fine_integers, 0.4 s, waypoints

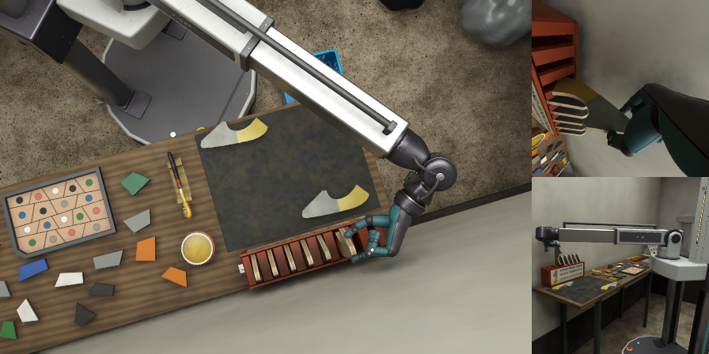R 750 -325 1080, -74 -60 -31, 67 -72 -19, 13, tips 18 28 121, 15 80 123, 7 33 70, -8 29 64, -17 30 57. Base. Camera 568 -362 2144, -4 8 -100, 90 44 0
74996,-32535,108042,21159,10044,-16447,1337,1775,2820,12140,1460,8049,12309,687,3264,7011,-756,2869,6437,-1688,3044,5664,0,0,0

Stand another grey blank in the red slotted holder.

75099,-32792,103296,21188,10136,-16475,0,1796,3967,11813,1575,6746,12279,688,3275,7018,-778,2896,6320,-1641,3042,5722,-10,16,0
